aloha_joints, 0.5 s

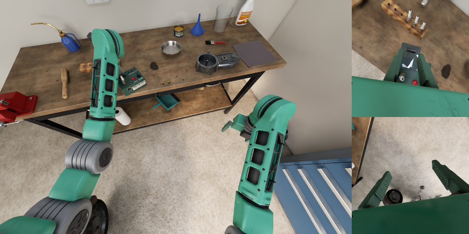R joints -8 -1 74 36 126 140 134, 525 -161 949, 0 0 -100, 0 -100 0, 104. L joints 19 8 61 49 117 104 8, 577 559 1064, 28 63 -72, 91 -41 0, 35. Torso joints 296. Camera 254 27 1497, 38 18 -91, 44 -90 0
[0.324, 0.136, 1.067, 0.857, 2.041, 1.810, 0.141, 0.33, -0.142, -0.021, 1.286, 0.637, 2.201, 2.442, 2.343, 1.00, 0.296]

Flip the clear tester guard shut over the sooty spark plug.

[0.374, 0.246, 1.035, 0.763, 2.125, 1.848, 0.061, 0.33, -0.142, -0.020, 1.286, 0.635, 2.200, 2.443, 2.342, 1.00, 0.296]
